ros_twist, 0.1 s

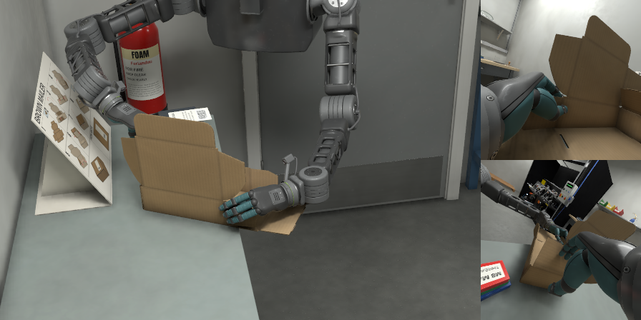R 626 -115 933, 11 31 -95, 30 90 32, 67, tips 16 6 124, 21 88 126, 4 87 125, -13 88 122. L 740 123 868, 24 -89 -39, -86 -1 -50, 0, tips 18 -43 123, 22 -57 126, 4 -49 125, -13 -47 122. Base. Camera 2157 675 1897, -81 -29 -51, -31 95 -5

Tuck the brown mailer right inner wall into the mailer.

right_twist: {linear: {x: 0.000, y: 0.021, z: -0.012}, angular: {x: 0.01, y: -0.01, z: 0.08}}
right_gripper: {position: 0.067}
right_thumb: {thumb_x: 0.000, thumb_y: 0.000, thumb_z: 0.000}
right_index: {index_x: 0.000, index_y: 0.000, index_z: 0.000}
right_middle: {middle_x: 0.000, middle_y: 0.000, middle_z: 0.000}
right_ring: {ring_x: 0.000, ring_y: 0.000, ring_z: 0.000}
left_twist: {linear: {x: 0.000, y: 0.000, z: 0.000}, angular: {x: 0.00, y: 0.00, z: 0.00}}
left_gripper: {position: 0.000}
left_thumb: {thumb_x: 0.000, thumb_y: 0.000, thumb_z: 0.000}
left_index: {index_x: 0.000, index_y: 0.000, index_z: 0.000}
left_middle: {middle_x: 0.000, middle_y: 0.000, middle_z: 0.000}
left_ring: {ring_x: 0.000, ring_y: 0.000, ring_z: 0.000}
cmd_vel: {linear: {x: 0.000, y: 0.000}, angular: {z: 0.00}}
